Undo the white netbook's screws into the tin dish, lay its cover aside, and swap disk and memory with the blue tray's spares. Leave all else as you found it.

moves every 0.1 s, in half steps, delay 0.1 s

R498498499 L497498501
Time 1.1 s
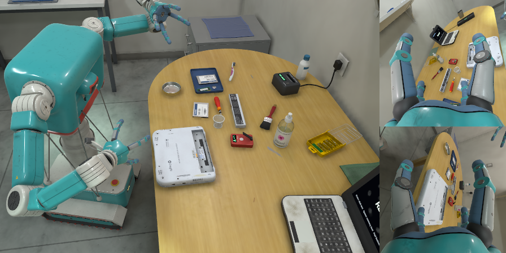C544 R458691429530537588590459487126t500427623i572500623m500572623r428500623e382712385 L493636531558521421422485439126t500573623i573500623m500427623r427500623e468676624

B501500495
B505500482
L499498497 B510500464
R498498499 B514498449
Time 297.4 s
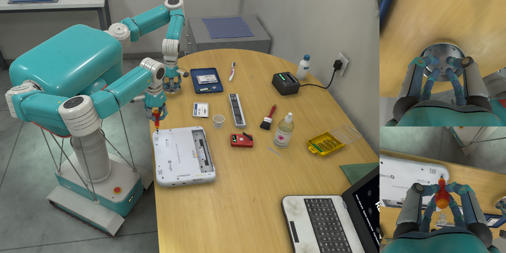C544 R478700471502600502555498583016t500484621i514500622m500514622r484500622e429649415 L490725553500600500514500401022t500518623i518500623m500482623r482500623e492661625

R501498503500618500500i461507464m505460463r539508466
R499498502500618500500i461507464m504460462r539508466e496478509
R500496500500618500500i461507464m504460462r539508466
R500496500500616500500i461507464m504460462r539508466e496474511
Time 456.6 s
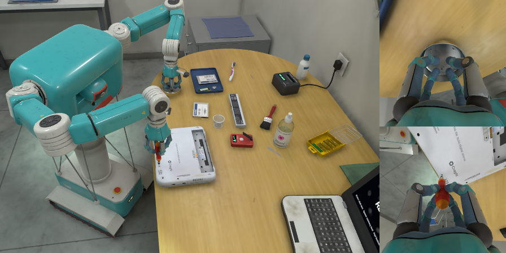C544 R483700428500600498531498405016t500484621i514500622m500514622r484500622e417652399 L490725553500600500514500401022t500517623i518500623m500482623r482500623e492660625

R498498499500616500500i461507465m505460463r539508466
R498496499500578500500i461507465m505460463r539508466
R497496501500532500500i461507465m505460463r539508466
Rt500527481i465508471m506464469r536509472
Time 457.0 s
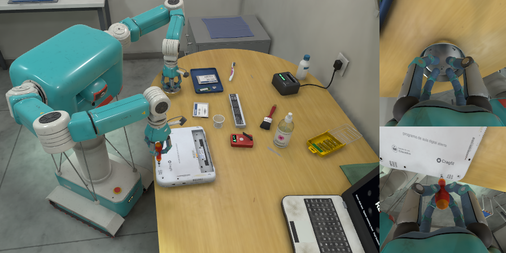C544 R483700427499600498456498410016t500484621i514500622m500514622r484500622e417650400 L490725553500600500514500401022t500517623i518500623m500482623r482500623e492660625

Rt500523485i470509478m507469477r530510479
Ri470509478m506467474r530510479
Ri470509478m506464470r530510479
R497500501i470509478m506464470r530510479
R497504501i470509478m506465471r530510479
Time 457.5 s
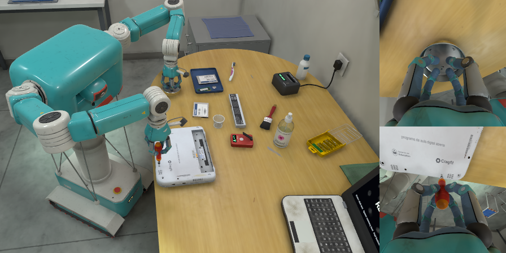C544 R483700428499600498454498411017t500484622i514500622m500514622r484500622e417650400 L490725553500600500514500401022t500517623i518500623m500482623r482500623e492660625

R498506499500496500500i470509478m506465471r530510479
R500504500500460500500t500524484i468508476m506463468r532509477
R499504502500416500500t500527480i465508471m505461463r535508472e504508500
R499506502500390500500t500529478i462507467m504459459r538508468
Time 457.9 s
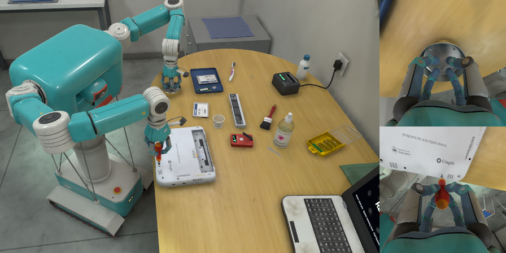C544 R483700428499600498464498407017t500484622i514500622m500514622r484500622e417650400 L490725553500600500514500401022t500517623i518500623m500482623r482500623e492660625

R499504502500382500500t500530476i461506464m504459460r540507466
R497504501500380500500i461507464m505461463r539507465e498510495
R497504501498380499500i461507464m505461465r539507465
R497504501498380499500i461507464m505461464r539507465
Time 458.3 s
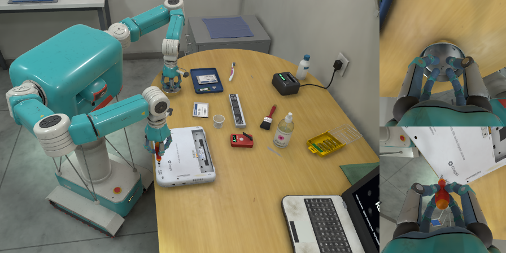C544 R483700428501600498545498411016t500484621i514500622m500514622r484500622e417652399 L490725553500600500514500401022t500517623i518500623m500482623r482500623e492660625

R497504501500380500500i461507464m505461463r539507465
R497504503500380500500i461507464m505461463r539507465
R497504501500380500500i461507465m505461464r539507466e496512494
R496504500500380500500i461507464m505461464r539507466
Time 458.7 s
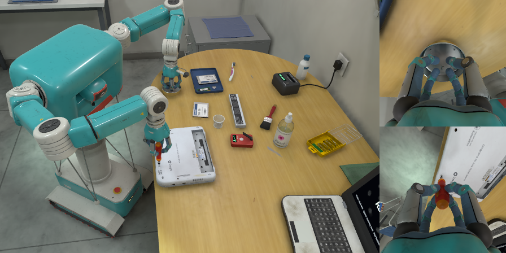C544 R483700429503600499597497477016t500485621i514500622m500514622r484500622e416655398 L490725553500600500514500401022t500517623i518500623m500482623r482500623e492660625

R496504500500380500500i461507465m505461464r539508466
R496504500500380500500i461507464m505461463r539508465
R496504499500378500500i461507465m505461464r539508466e501510496
R496504499498380499500i461507464m505461464r539508466
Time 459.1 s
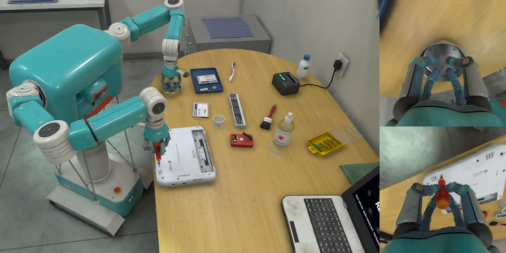C544 R482700429502600502580497560016t500485621i514500622m500514622r484500622e416657397 L490725553500600500514500401022t500517623i518500623m500482623r482500623e492660625

R496504499498380499500i461507464m505461464r539508466
R498504499500380500500i461507464m505461464r539508466
R499504497500380500500t500530477i461507464m505461463r539508465e506506502
R497504497500380500500i461507464m505461463r539508465
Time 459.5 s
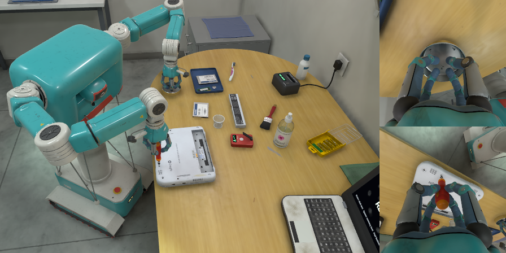C544 R482700429501600502506498600016t500485621i514500622m500514622r484500622e417659397 L490725553500600500514500401022t500517623i518500623m500482623r482500623e492660625

R499504497500380500500i461507464m505461464r539508466
R499504497500380500500i461507464m505461464r539508466
R500504500500380500500i461507464m505461463r539508465e505504504
R500504500500380500500i461507464m505461463r539508465
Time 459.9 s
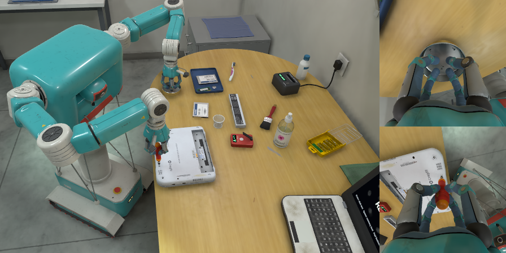C544 R482700428499600502427498569016t500485621i514500622m500514622r484500622e418661397 L490725553500600500514500401022t500517623i518500623m500482623r482500623e492660625

R500504500500382500500i461507464m505460463r539508465
R498504499500422500500i461507464m505461464r539508466
R498504499500468500500i461507464m505461464r539508466
R498504499500492500500i461507464m505461464r539508466
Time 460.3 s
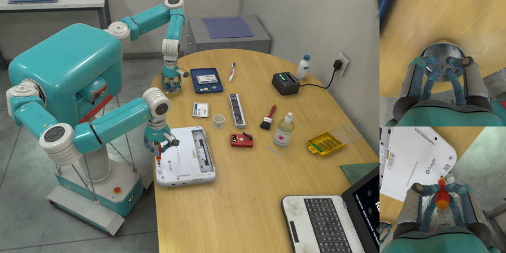C544 R482700428498600500400498499016t500485621i514500622m500514622r484500622e418661398 L490725553500600500514500401022t500517623i518500623m500482623r482500623e492660625

Ri461507464m505461463r539508465
Ri461507464m505461463r539508465
R497500501i461507464m505461463r539508465
R497496501500502500500i461507464m505461464r539508466
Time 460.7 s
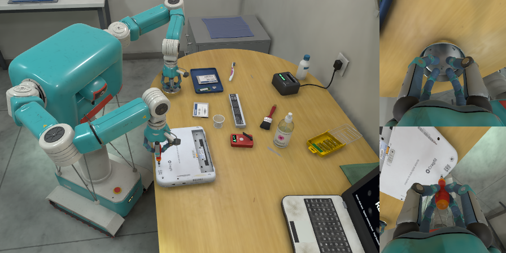C544 R482700428498600500400498496016t500485621i514500622m500514622r484500622e418661398 L490725553500600500514500401022t500517623i518500623m500482623r482500623e492660625

R497494501500538500500i461507464m505461463r539508465
R497494501500586500500i461507464m505460463r539508465
R497494501500612500500t500526482i465508471m506464470r536509472
R497496503499616502500t500525483i467509474m506466473r533509475e496490499
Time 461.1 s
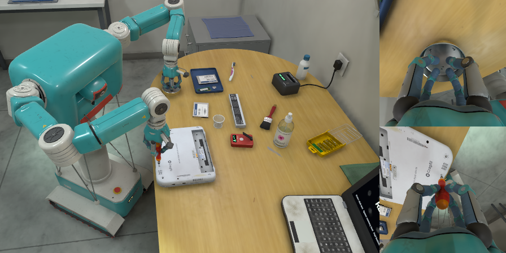C544 R482700428498600501407498536016t500484621i514500622m500514622r484500622e418661398 L490725553500600500514500401022t500517623i518500623m500482623r482500623e492660625

R497496503499618502500t500527480i464508469m505462465r537509470
R497496503500618500500t500530477i461507464m504458456r539508465
R499496502500618500500i461507464m504458458r539508465
R499496502500618500500i461507464m505461464r539508466e498490499
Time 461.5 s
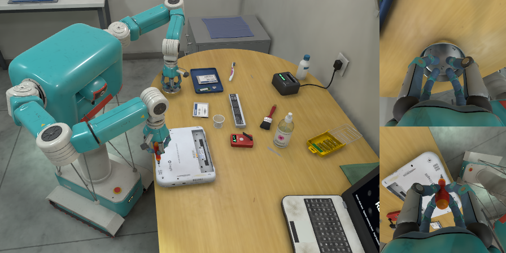C544 R481700428500600502467498594016t500484622i514500622m500514622r484500622e417660397 L490725553500600500514500401022t500517623i518500623m500482623r482500623e492660625

R500496504500618500500i461507464m505462466r539508466
R499496504500618500500i461507464m505461464r539508466
R499496502502618501500i461507464m505460462r539508466
R502498501502620501500i461507464m505460462r539508466e498488499
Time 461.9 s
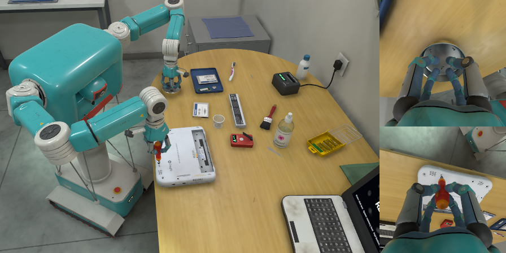C544 R482699429501600502551498586016t500484621i514500622m500514622r484500622e416658397 L490725553500600500514500401022t500517623i518500623m500482623r482500623e492660625

R502498501500620500500i461507464m505460463r539508466
R500496500499618502500i461507464m505461463r539508465
R500496500499618502500i461507464m505461463r539508465
R500496500500618500500i461507464m505460463r539508466e502486505
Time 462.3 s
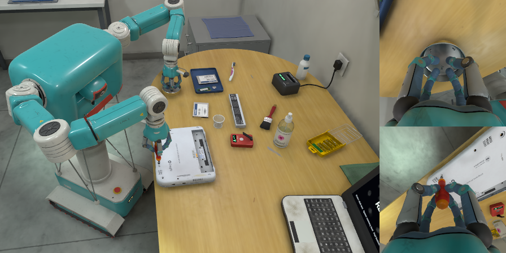C544 R482700429502600500599498516016t500484621i514500622m500514622r484500622e416656397 L490725553500600500514500401022t500517623i518500623m500482623r482500623e492660625

R500496500500618500500i461507464m505460463r539508466
R501498498500618500500i461507464m505460463r539508466
R501498498500618500500i461507464m505460463r539508466
R498498499500618500500i461507464m505460463r539508465
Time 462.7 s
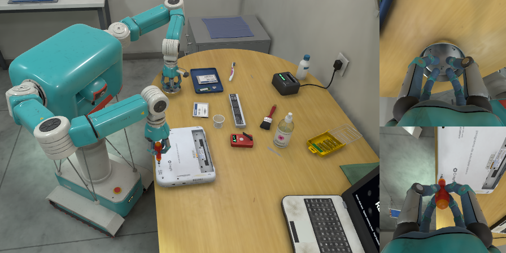C544 R483700428501600498575498434016t500484621i514500622m500514622r484500622e417654398 L490725553500600500514500401022t500517623i518500623m500482623r482500623e492660625

R498496499500616500500i461507464m505460463r539508465e500486504
R498496499500618500500i461507464m505460463r539508466
R498496499500618500500i461507464m505460463r539508466
R498498499500616500500i461507464m505460463r539508466
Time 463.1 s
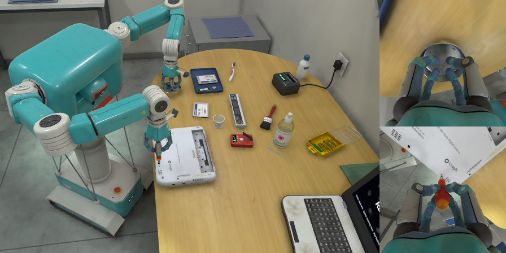C544 R483699428500600498498498400016t500484621i514500622m500514622r484500622e417652399 L490725553500600500514500401022t500517623i518500623m500482623r482500623e492660625

R498496499500578500500i461507464m505460463r539508465
R497496501500532500500i461507464m505460463r539508465
Rt500526482i465508471m506464470r536509472
Rt500523485i470509478m507469477r530510479
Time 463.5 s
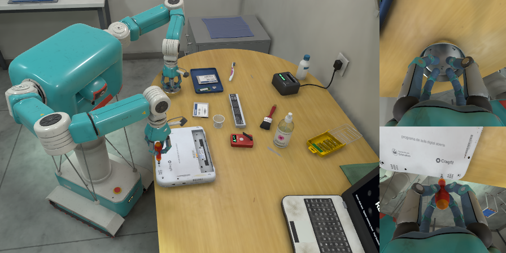C544 R482699428499600498454498411016t500484621i514500622m500514622r484500622e417651400 L490725553500600500514500401022t500517623i518500623m500482623r482500623e492660625

Ri470509478m506467474r530510479
R498498499i470509478m506464470r530510479
R500502500i470509478m506464470r530510479e501494503
R500504500i470509478m506465471r530510479e501494503
R499506502500498500500t500524484i468508476m506463468r532509477e500500500
R497506501500460500500t500527481i465508471m505461464r535508473
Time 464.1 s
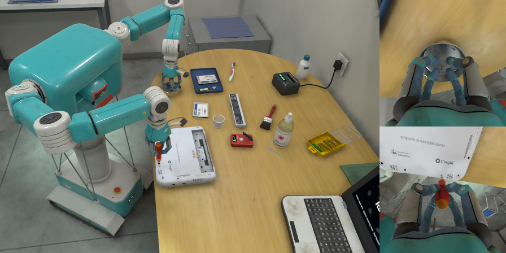C544 R483700428499600498454498411017t500484622i514500622m500514622r484500622e417650400 L490725553500600500514500401022t500517623i518500623m500482623r482500623e492660625

R499506502500414500500t500529478i462507466m504459460r538508468
R499504502500388500500t500527481i465508471m505462467r535509473
R499504502500382500500t500529478i462507467m505462465r538508468
R497504503500380500500t500530476i461507464m505460462r539507466
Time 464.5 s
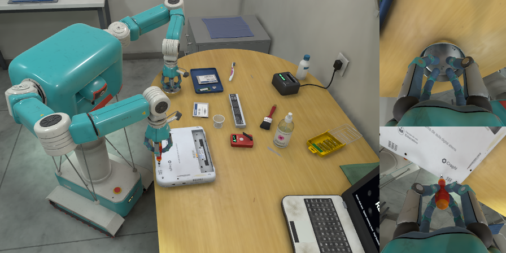C544 R483700428500600498503498400016t500484622i514500622m500514622r484500622e417652399 L490725553500600500514500401022t500517623i518500623m500482623r482500623e492660625

R497504503500380500500i461507464m505459461r539507466e498512495
R497504501500380500500i461507464m505460463r539507466
R497504501500380500500i461507464m505461465r539507466
R497504503500380500500i461507464m505461464r539507466e497506497
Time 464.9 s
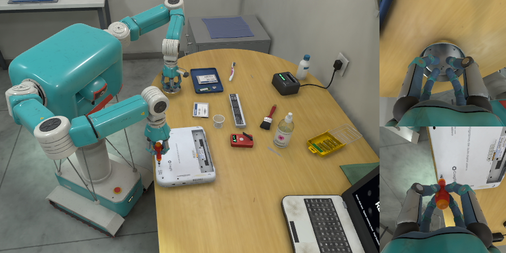C544 R483700428502600499579498438016t500484621i514500622m500514622r484500622e417654398 L490725553500600500514500401022t500517623i518500623m500482623r482500623e492660625

R495504502500380500500i461507464m505460463r539507466
R496504500500380500500i461507464m505461464r539508466
R496504499500380500500i461507464m505461464r539508466
R496504500500380500500i461507464m505461464r539508466
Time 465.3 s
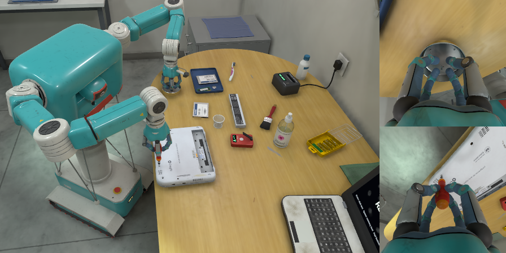C544 R482700429502600500598498520016t500485621i514500622m500514622r484500622e416656397 L490725553500600500514500401022t500517623i518500623m500482623r482500623e492660625

R496504500498380499500i461507464m505461463r539508466e499510497
R496504499498380499500t500530477i461507464m505460463r539508466
R498504499500380500500i461507464m505461464r539508466
R498504499500380500500i461507464m505461464r539508466
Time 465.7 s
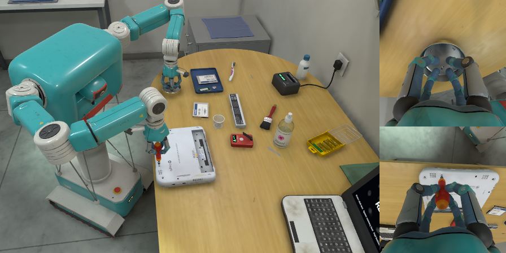C544 R482700429502600501547498588016t500485621i514500622m500514622r484500622e416658397 L490725553500600500514500401022t500517623i518500623m500482623r482500623e492659625

R499504497500380500500i461507464m505461464r539508466e504506501
R497504497500380500500i461507464m505460463r539508466
R498504499500382500500i461507464m505460463r539508466
R500504500500380500500i461507464m505461464r539508466
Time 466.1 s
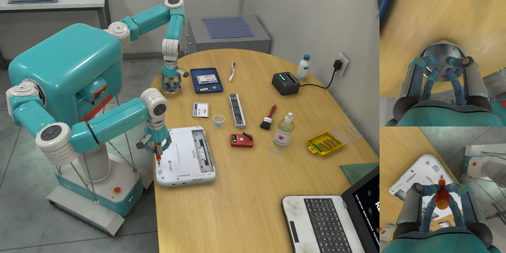C544 R482700428500600502463498593016t500485621i514500622m500514622r484500622e417660397 L490725553500600500514500401022t500517623i518500623m500482623r482500623e492660625

R500504500500380500500i461507464m505461464r539508466
R500504500500380500500i461507464m505461463r539508465e505504504
R500504500500384500500i461507464m505460463r539508466
R500504500500418500500i461507464m505460463r539508466
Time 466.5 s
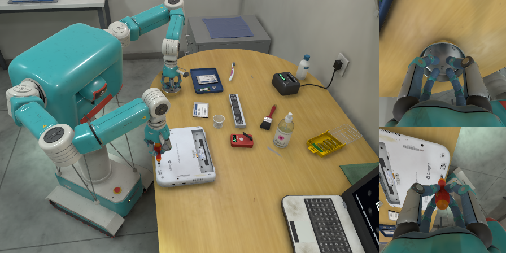C544 R482700428498600501405497532016t500485621i514500622m500514622r484500622e418661398 L490725553500600500514500401022t500517623i518500623m500482623r482500623e492659625

R498504499500464500500i461507464m505461464r539508466
Ri461507464m505461464r539508466
Ri461507464m505461464r539508466
Ri461507464m505460463r539508465
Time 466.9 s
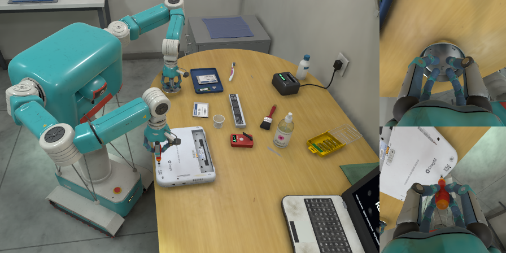C544 R482700428498600500400498496016t500485621i514500622m500514622r484500622e418661398 L490725553500600500514500401022t500517623i518500623m500482623r482500623e492659624

R499502502i461507464m505460463r539508465
R499498502i461507464m505461464r539508466
R497496501i461507464m505461464r539508466
R497492501i461507464m505460463r539508465
R497488501i461507464m505460462r539508465
R499486502t500526481i465508470m506464469r536509471
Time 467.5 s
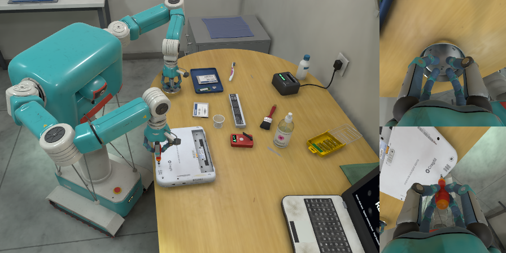C544 R482700428497600500400497496016t500485621i514500622m500514622r484500622e418661398 L490725553500600500514500401022t500517623i518500623m500482623r482500623e492659624

R499484502t500523485i470509478m507469477r530510479
R499484502i470509478m506467475r530510480
R498488499i470509478m506464470r530510479
Ri470509478m506464470r530510479
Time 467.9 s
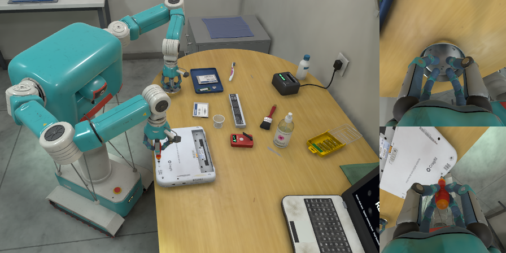C544 R482697428497600500400497495017t500484622i514500622m500515622r484500622e419660399 L490725553500600500514500401022t500517623i518500623m500482623r482500623e492659625

R498496499i470509478m506464470r530510479
Ri470509478m506465470r530510479
R499496502500504500500i470509478m506465470r530510479
R497498501500540500500i470509478m506465471r530510479
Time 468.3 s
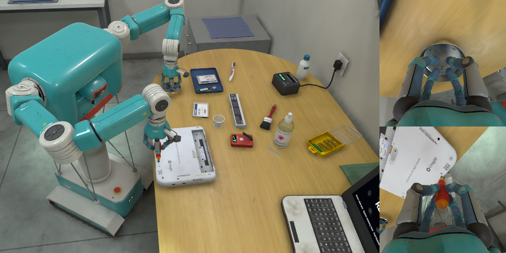C544 R482697428497600500400497496017t500484622i514500622m500514622r484500622e419660399 L490725553500600500514500401022t500517623i518500623m500482623r482500623e492659625

R497502501500584500500i470509478m506465471r530510479
R497502501500610500500i470509478m506465471r530510479
R497500503500618500500t500526483i467508474m505462466r534509475e495496496
R497498503500618500500t500528480i464507469m505460461r537508470
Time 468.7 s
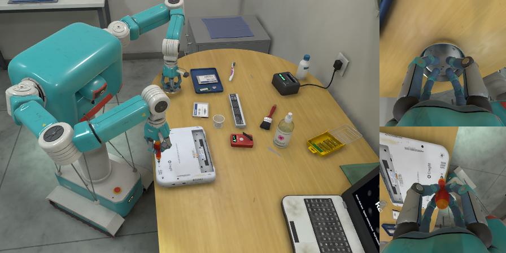C544 R482697428498600502417498555017t500484622i514500622m500514622r484500622e418660398 L490725553500600500514500401022t500517623i518500623m500482623r482500623e492659625

R497498503500618500500t500530476i461507464m504458456r540507465
R497500503499618502500i461507464m504459459r540507465e496490499
R499500502499618502500i461507464m505460463r539507465
R501498503500618500500i461507464m505461464r539507465
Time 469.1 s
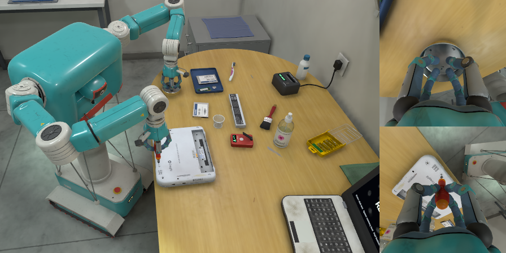C544 R482698428500600502488498599016t500484621i514500622m500514622r484500622e417659398 L490725553500600500514500401022t500517623i518500623m500482623r482500623e492659624

R499498502500618500500i461507464m505461463r539507465
R499498502500618500500i461507464m505460462r539507466e498490499
R500498504500618500500i461507464m505460461r539507465
R501498503502618501500i461507464m505460462r539507465
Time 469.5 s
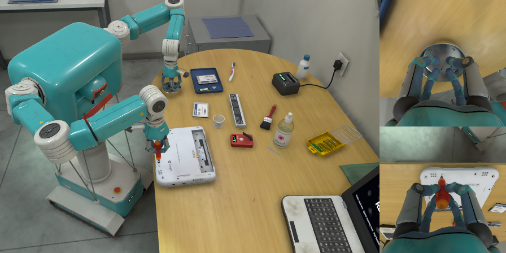C544 R482698429502600501569498573016t500484621i514500622m500514622r484500622e416657397 L490725553500600500514500401022t500517623i518500623m500482623r482500623e493659624

R502498501502618501500i461507464m505460463r539507465
R500498500500618500500i461507464m505460463r539507465e499488502
R500498500500618500500i461507464m505460462r539507465
R500498500500620500500i461507464m505460462r539507465
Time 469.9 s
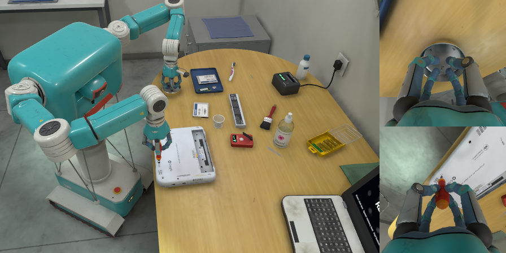C544 R483698429503600500600497495016t500484621i514500622m500514622r484500622e416656398 L490725553500600500514500401022t500517623i518500623m500482623r482500623e492659624

R501502498499620502500i461507464m505460462r539508465
R501498498499618502500i461507464m505460462r539508465e502488505 Le499500502
R498498499500618500500i461507464m505460462r539508465
R498498499500618500500i461507464m505460463r539508465
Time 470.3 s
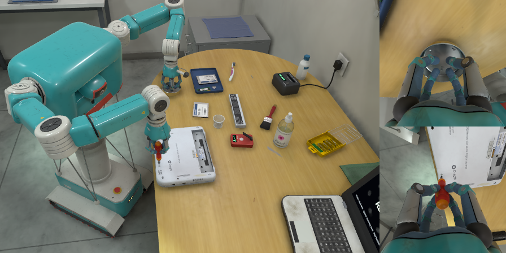C544 R483699428501600498560498420016t500484621i514500622m500514622r484500622e417654399 L490725553500600500514500401022t500517623i518500623m500482623r482500623e492659624

R499498497500618500500i461507464m505460463r539508465
R498498499500618500500i461507464m505460462r539508465e502486505
R498498499500614500500i461507464m505460462r539508465
R498498499500578500500t500530477i461507464m505460462r539508465
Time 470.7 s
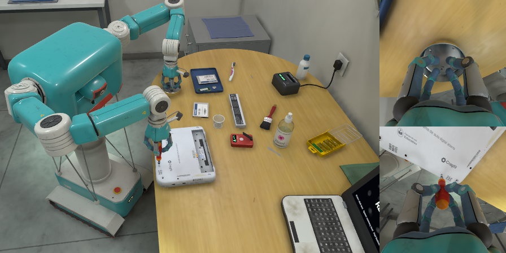C544 R483699428499600498477498403016t500484621i514500622m500514622r484500622e417652399 L490725553500600500514500401022t500517623i518500623m500482623r482500623e492659624

R498498499500534500500i461507464m505460462r539508465
Rt500527481i465508471m506464469r536509472
R497496501t500523485i470509478m506469477r530510479
Ri470509478m506467474r530510479
R497498501i470509478m506464470r530510479
